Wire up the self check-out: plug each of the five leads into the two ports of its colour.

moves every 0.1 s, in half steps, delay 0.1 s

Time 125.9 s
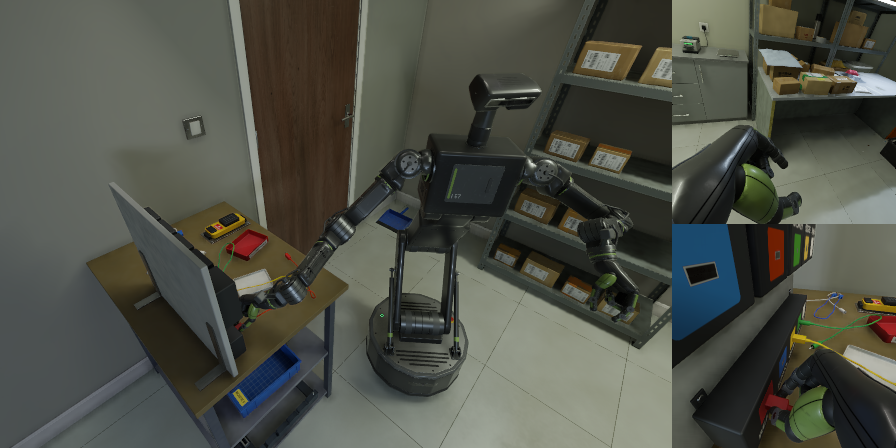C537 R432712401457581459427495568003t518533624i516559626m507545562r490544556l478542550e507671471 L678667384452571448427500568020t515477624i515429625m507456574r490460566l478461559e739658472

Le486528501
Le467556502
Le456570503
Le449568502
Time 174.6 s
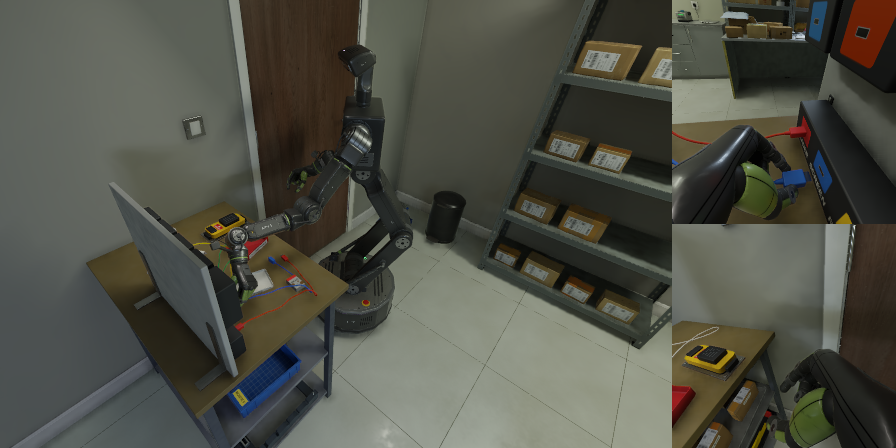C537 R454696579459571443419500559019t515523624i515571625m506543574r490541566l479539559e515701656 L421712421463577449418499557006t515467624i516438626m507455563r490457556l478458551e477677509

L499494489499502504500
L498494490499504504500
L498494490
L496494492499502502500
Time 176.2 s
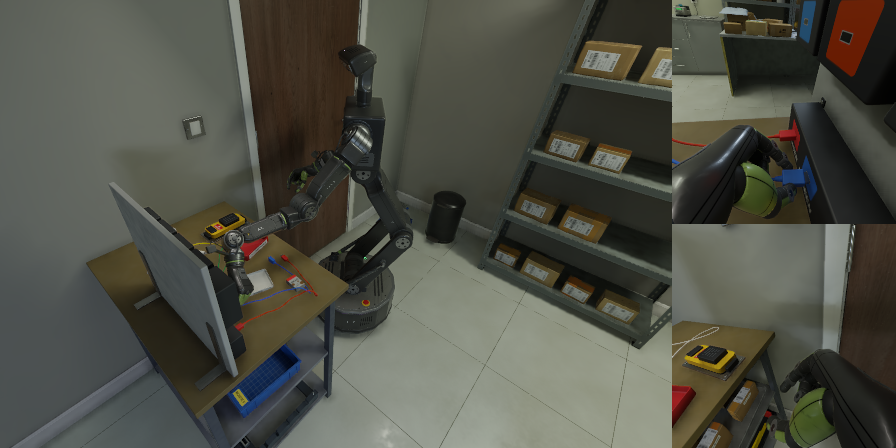C537 R455696579459571443419500559019t515523624i515571625m506543574r490541566l479539559e515701656 L418712416462576448417497556004t513465624i520437626m507455563r490457556l478458551e474672505

L484498497
L486498499499498502500
L491498498
hold
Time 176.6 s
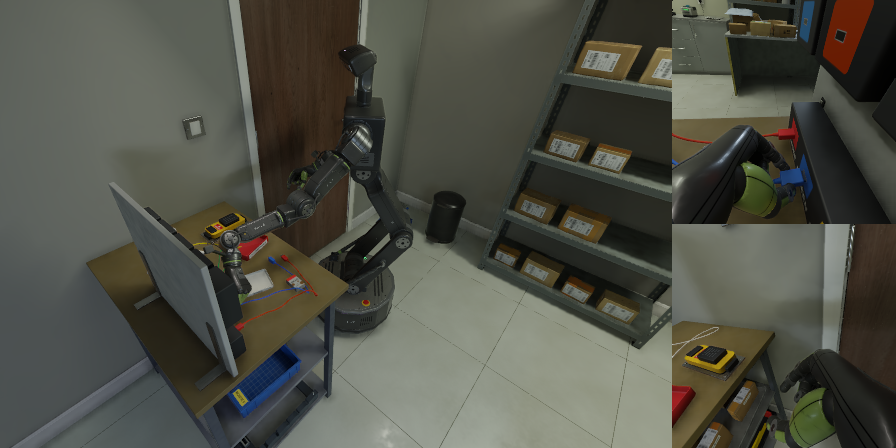C537 R455696580459571443419500559019t515523624i515571625m506543574r490541566l479539559e515701656 L417712416463576447416497554004t513465624i515437626m507455563r490457556l478458551e471668504

hold
L494492495
L494490495
L495492496
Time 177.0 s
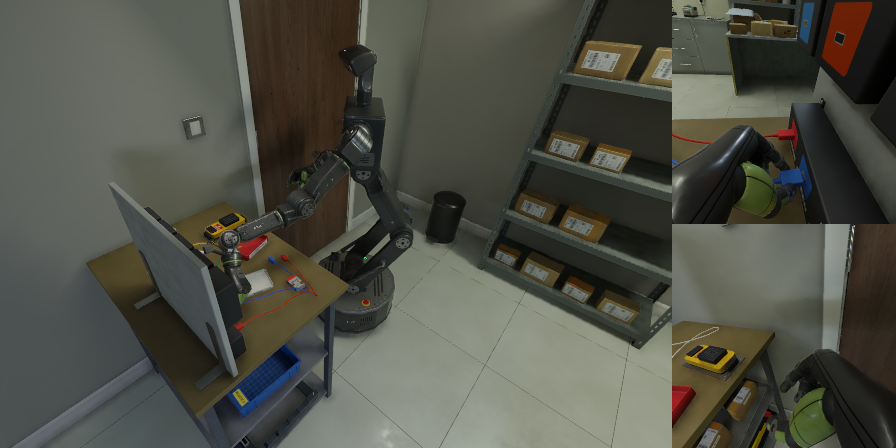C537 R455696580459571443419500559019t515523624i515571625m506543574r490541566l479539559e515701656 L417711416463576446416497553004t512465624i515437626m507455563r490457556l478458551e471668504

Lt508478491
hold
hold
L494498495
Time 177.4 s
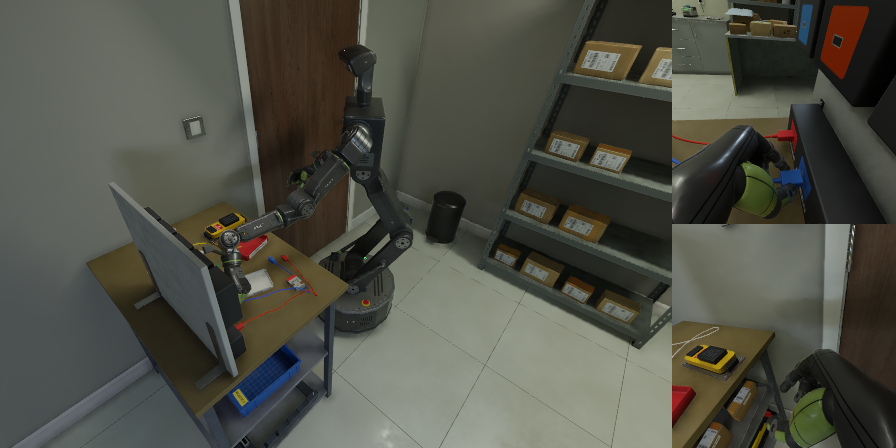C537 R455696579459571443419500559019t515523624i515571625m506543574r490541566l479539559e515701656 L417711416463576447416497554004t513465624i515437626m507455563r490457556l478458551e471668504

L492498494499498502500
hold
hold
hold
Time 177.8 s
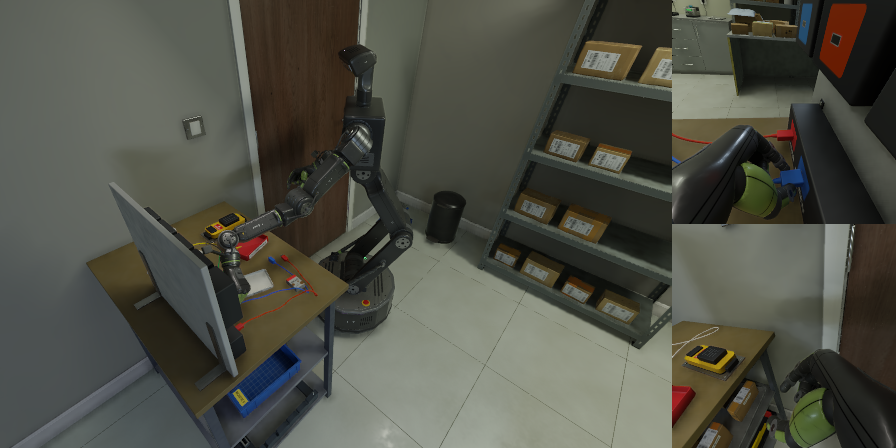C537 R455696580459571443419500559019t515523624i515571625m506543574r490541566l479539559e515700656 L417711415464576446415497552004t513465624i515437626m507455563r490457556l478458551e470666503

L495498493
hold
L495498493
L495498493500500500500
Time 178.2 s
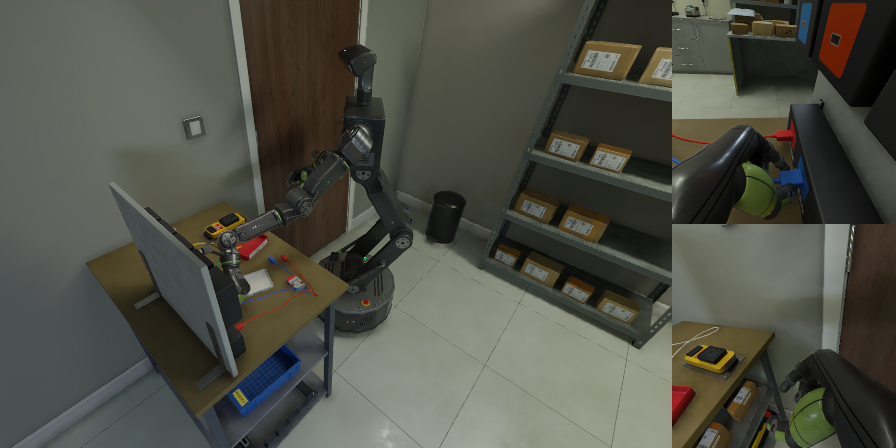C537 R455696580459571443419500559019t515523624i515571625m506543574r490541566l479539559e515700656 L417711415464576446415497552004t513465623i515437626m507455563r490457556l478458551e470665503

hold
hold
L497500497499504502500
L500500500499508502500
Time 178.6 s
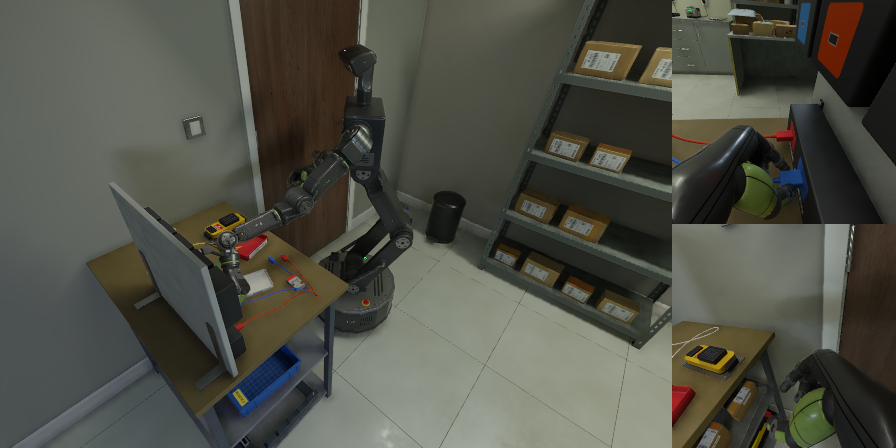C537 R455696580459571443419500559019t515523624i515571625m506543574r490541566l479539559e515701656 L417711415465577446415497552004t512465623i515437626m507455563r490457556l478458551e469664503

L504498501499508502500
L509498502499506502500
L509498502
hold
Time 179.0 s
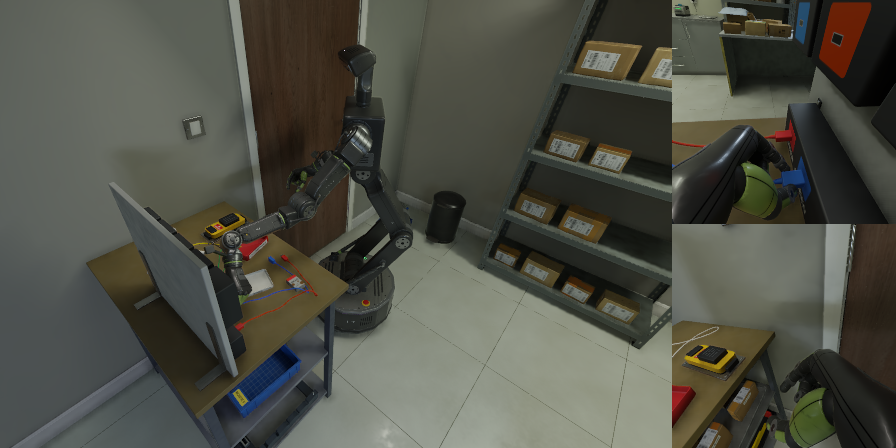C537 R454696579459571443419500559019t515523624i515571625m506543574r490541566l479539559e515701656 L417712415461576448418497557005t514467624i515439625m507455563r490457556l478458551e473670504

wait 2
Lt503487496i502513495
Lt500499500i500499500
Lt500502500i500498500
Lt500503500i499496500
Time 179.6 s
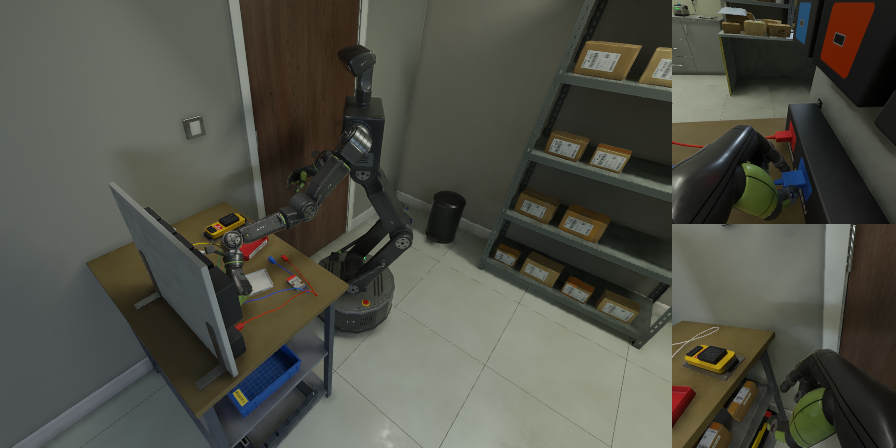C537 R454696579459571443419500559019t515523624i515571625m506543574r490541566l479539559e515701656 L417712415461576448418497557008t514469624i515438625m507455563r490457556l478458551e473671505

Lt500506500i499493500m500500502r500501502l500501501
Lt501506500i500494500m500500504r500504504l501503503
Li500497500m500501504r500501505l500501504
Lt500501500m500501507r500501503l500501503
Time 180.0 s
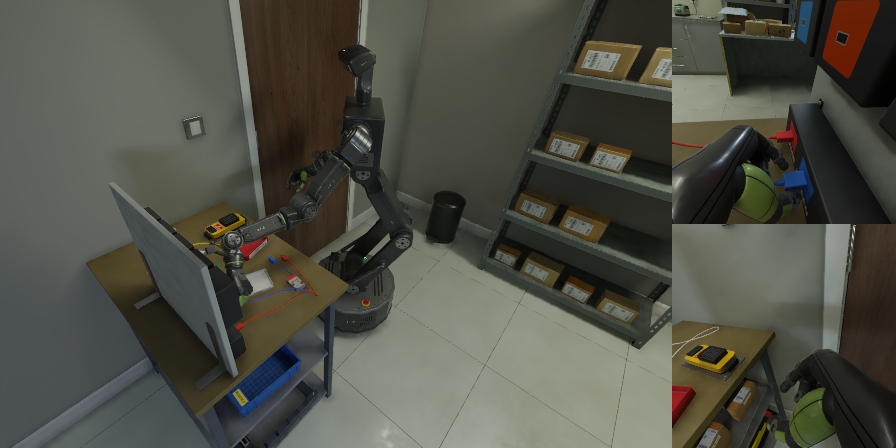C537 R454696579459571443419500559019t515523624i515571625m506543574r490541566l479539559e515701656 L418712415461576448418497556017t515475624i515431625m507455566r490459559l478460553e473671505

Lm500501507r500499504l501501506
Lt500499500
Lr500499503
Lm500500502r500500502
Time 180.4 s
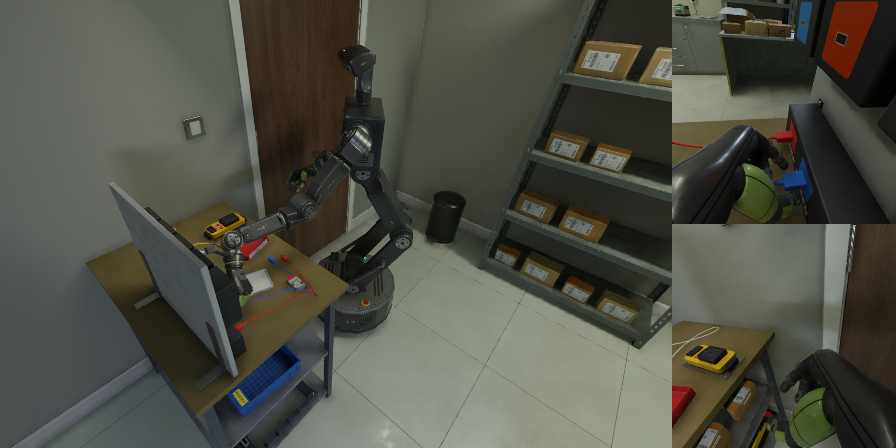C537 R454696579459571443419500559019t515523624i515571625m506543574r490541566l479539559e515701656 L418712415461576448418497557017t515475624i515431625m507457573r490459564l479461559e473671505

L505490507
L510480513r500501501
L518468522500502500500r500501501
L526456531500504500500
L530454542502512501500
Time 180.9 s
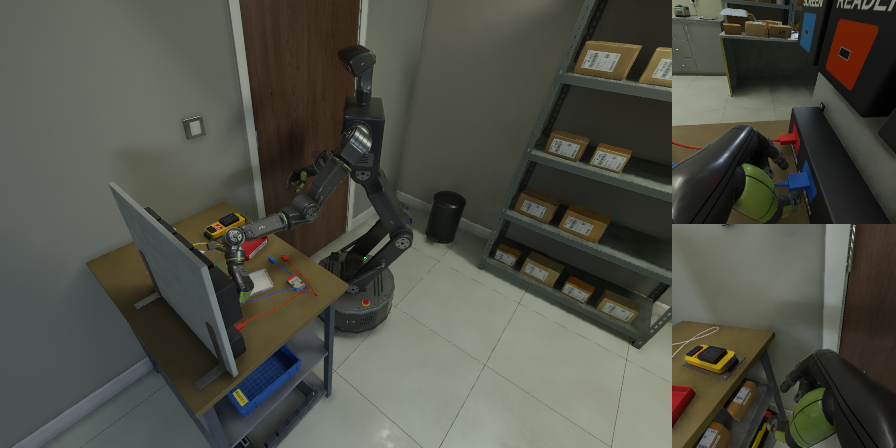C537 R454696579459571443419500559019t515523624i515571625m506543574r490541566l479539559e515701656 L419708417461576448418497557016t515475624i515431625m507457574r490459565l479461559e476675507

L533460548500524500500
L532470549500534500500e566554523
L527478546500538500500e568546514
L526480544500538500500
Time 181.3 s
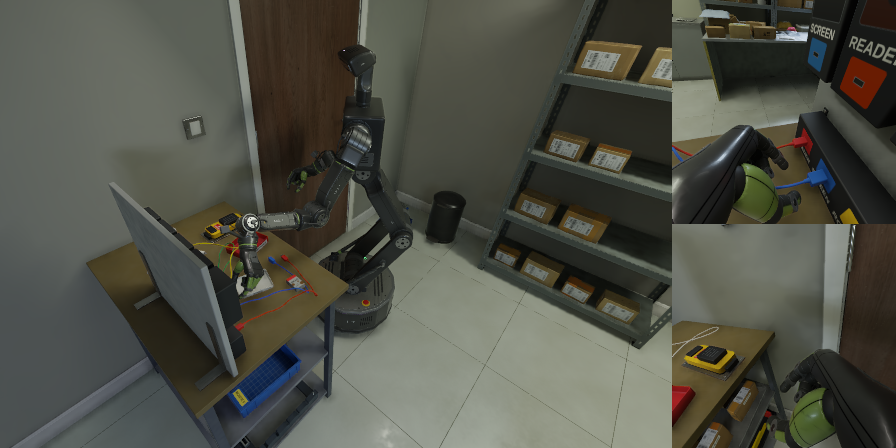C537 R454696580459571443419500559019t515523624i515571625m506543574r490541566l479539559e515700656 L424701426455576454426497567016t515475624i515431625m507457574r490460566l479461559e486686513

L525482546501538498500
L523482545500540500500
L525484546500540500500
L526484544500538500500
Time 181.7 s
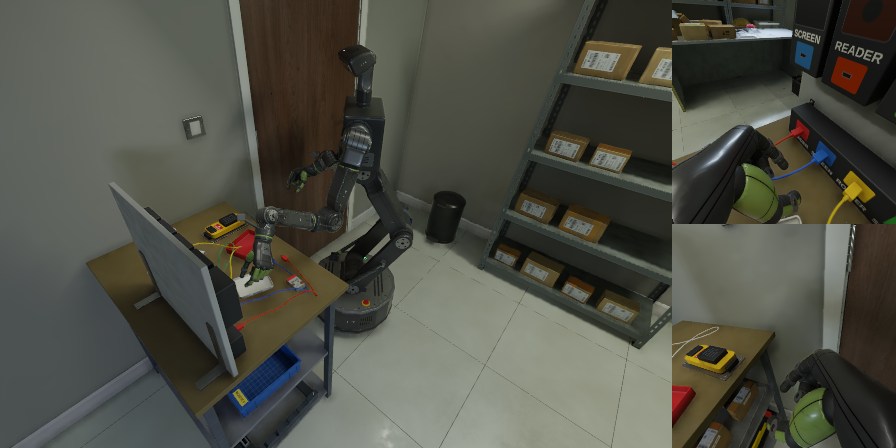C537 R454696579459571443419500559019t515523624i515571625m506543574r490541566l479539559e515701656 L430697438443577471451497587016t515475624i515431625m507457574r490460566l479461559e500694516

L523486545501540498500e565512493
L523490545501540498500e566508492
L523492545500538500500e565504493
L521494543500538500500
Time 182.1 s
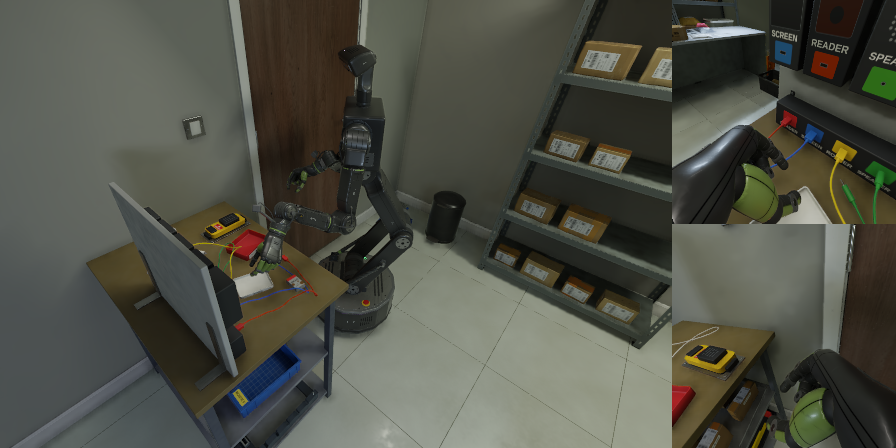C537 R454696579459571443419500559019t515523624i515571625m506543574r490541566l479539559e515701656 L434695448438578489479497598016t515475624i515431625m507457574r490460566l479461559e514696516

L520496545500540500500
L520498545500540500500
L522500546500540500500
L522502546498540499500
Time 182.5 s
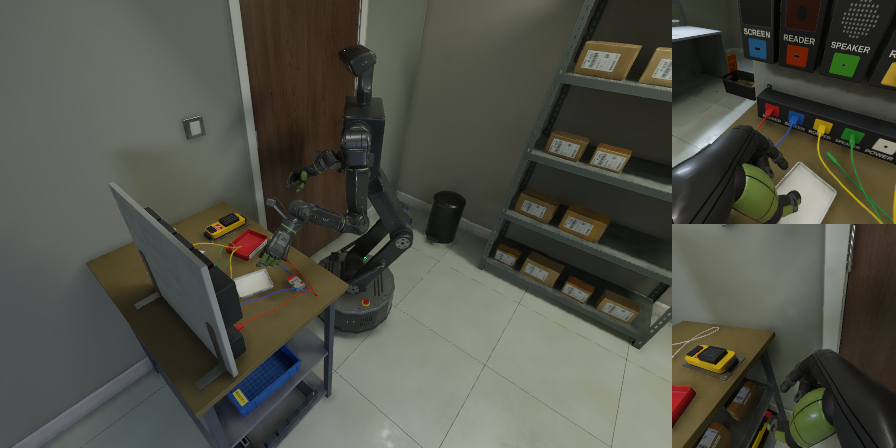C537 R454696579459571443419500559019t515523624i515571625m506543574r490541566l479539559e515701656 L439695458438578507508497600016t515475624i515431625m507457574r490460566l479461559e527696515

L522504546498540499500
L520504545500538500500
L519504546501538498500
L517510545500540500500
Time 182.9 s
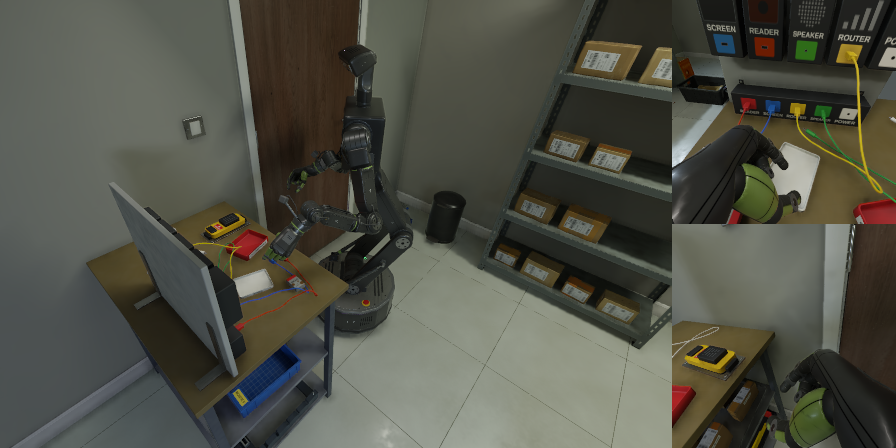C537 R455696579459571443419500559019t515523624i515571625m506543574r490541566l479539559e515701656 L443696469443578524536498593016t515475624i515431625m507457574r490460566l479461559e539694514

L517522545500540500500
L517542540500534500500
L513564531498526499500
L506568521500516500500
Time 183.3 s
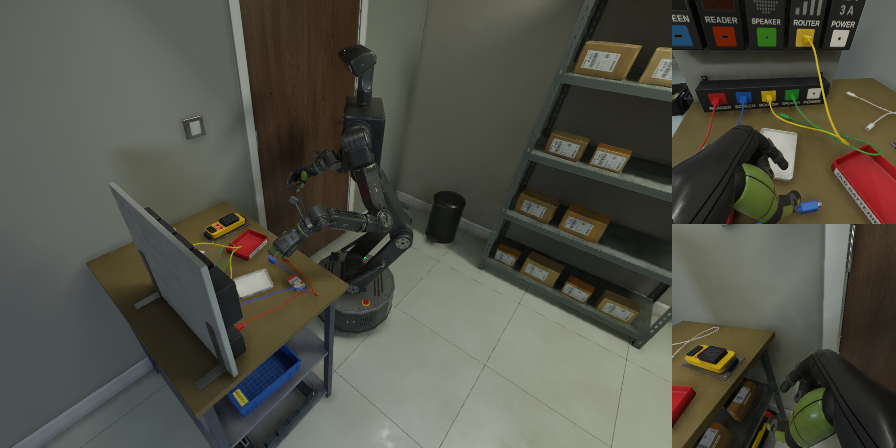C537 R455696579459571443419500559019t515523624i515571625m506543574r490541566l479539559e515701656 L448702478452579539560498580016t515475624i515431625m507457574r490460566l479461559e549691513

L502552510
L500528503
L499510502
L500502503
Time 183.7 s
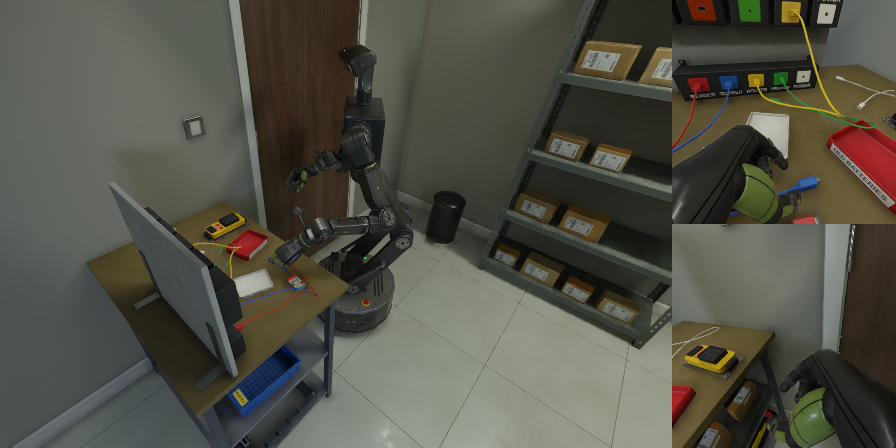C537 R455696579459571443419500559019t515523624i515571625m506543574r490541566l479539559e515701656 L449713481455579542566498575016t515475624i515431625m507457574r490460566l479461559e551691516

hold
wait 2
L499498502
L497498500
hold
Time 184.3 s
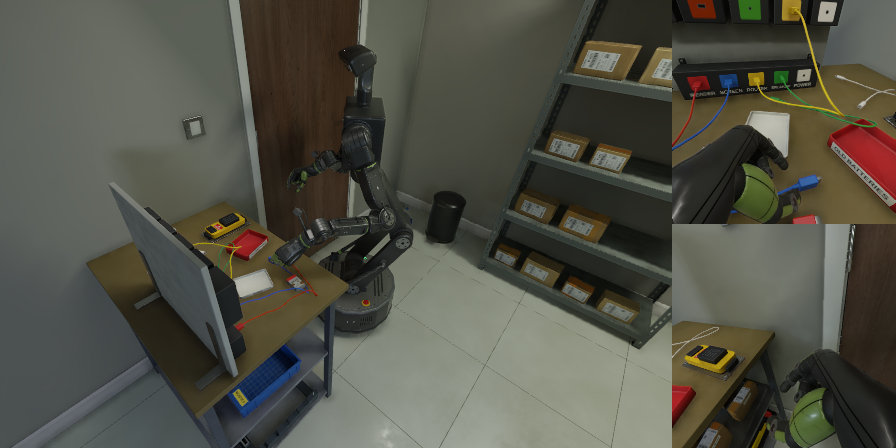C537 R455696579459571443419500559019t515523624i515571625m506543574r490541566l479539559e515701656 L449713481455579542566498575016t515475624i515431625m507457574r490460566l479461559e551691516

L497498500
hold
hold
L492504509
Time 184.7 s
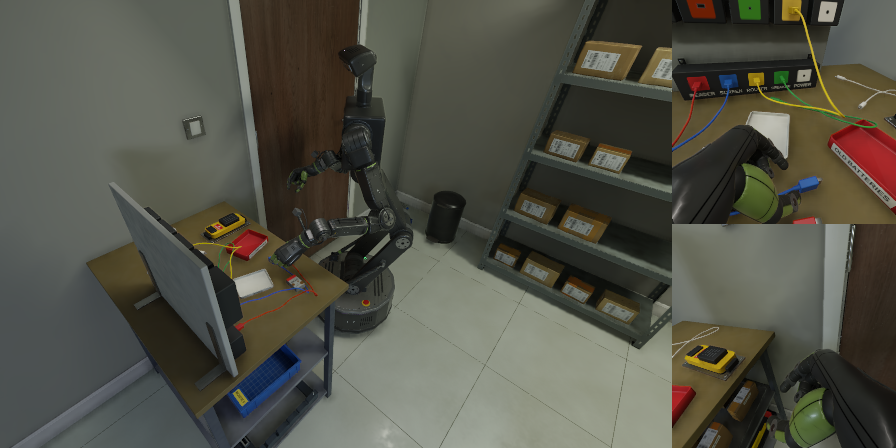C537 R455696579459571443419500559019t515523624i515571625m506543574r490541566l479539559e515701656 L448713480455579542566498575016t515475624i515431625m507457574r490460566l479461559e551691516

L485510516499502502500
L475520524499502504500
L473526527498504506500
L481528520
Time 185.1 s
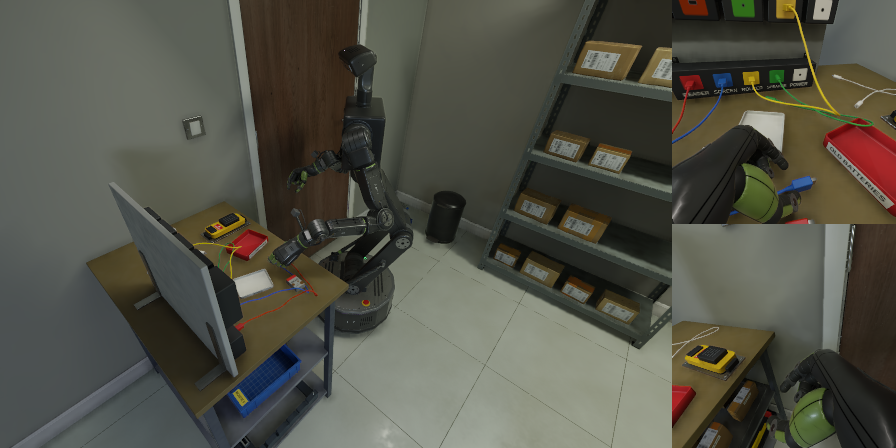C537 R455696579459571443419500559019t515523624i515571625m506543574r490541566l479539559e515701656 L445716483454578542566499575016t515475624i515431625m507457574r490460566l479461559e549693518

L490524512
L496512505
hold
hold
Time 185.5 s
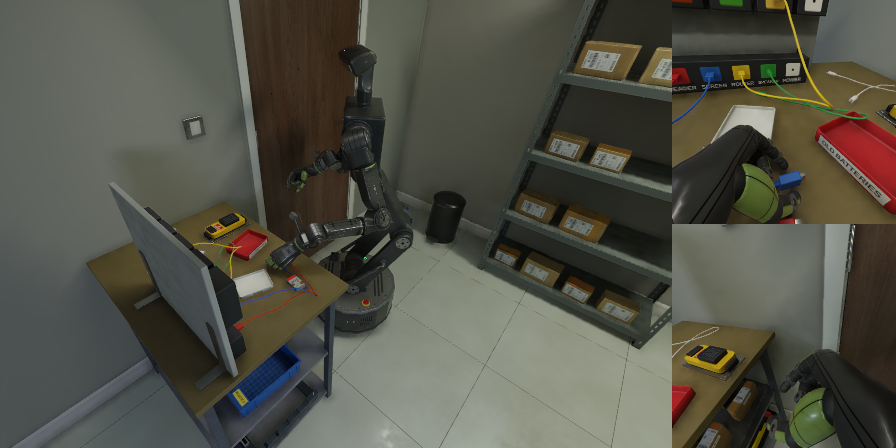C537 R455696579459571443419500559019t515523624i515571625m506543574r490541566l479539559e515701656 L442721486453578542568500574016t515475624i515431625m507457574r490460566l479461559e547694520

L500502500
L500506500
L500508500
L500506500
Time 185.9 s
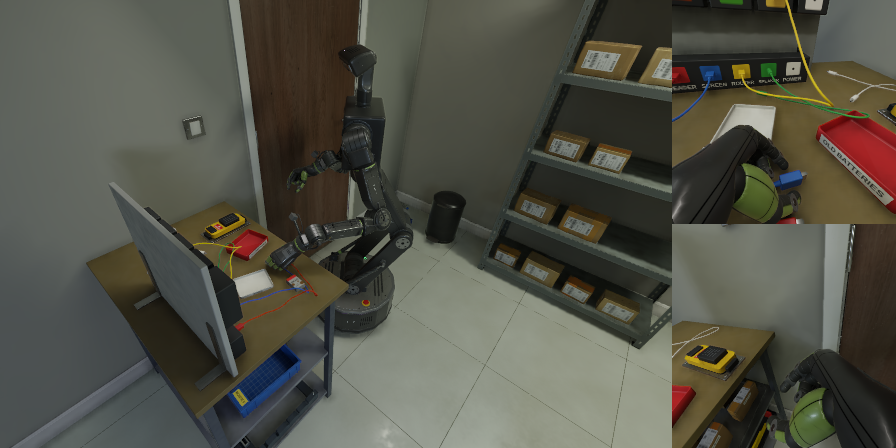C537 R455696579459571443419500559019t515523624i515571625m506543574r490541566l479539559e515701656 L442722486453578542568501574016t515475624i515431625m507457574r490460566l479461559e547694520

L500504500
hold
hold
Lt499495500i500505500
hold
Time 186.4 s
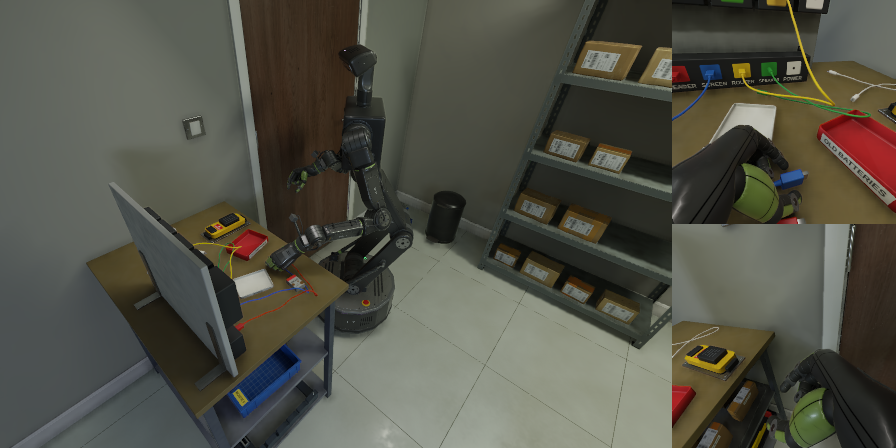C537 R455696579459571443419500559019t515523624i515571625m506543574r490541566l479539559e515701656 L442722485453578542567501574017t516475624i515431625m507457574r490460566l479461559e547694520

Lt499495500i500505500
Lt499495500i500506500
Lt499495500i500506500
Lt499495500i501506500
